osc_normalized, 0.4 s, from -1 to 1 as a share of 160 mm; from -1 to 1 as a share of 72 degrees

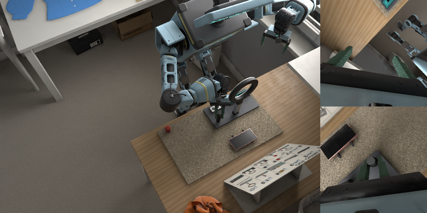R 474 -172 836, 50 -30 -81, -51 -86 0, 23. L 343 239 1041, 0 0 -100, -86 -50 0, 110. Base. Camera 1033 -762 2267, -47 20 -86, 48 88 -5

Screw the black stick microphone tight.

[-0.005, 0.010, 0.006, -0.005, 0.001, 0.001, 0.32, 0.000, 0.000, 0.000, 0.000, 0.000, 0.000, -1.00, 0.000, 0.000, 0.000]
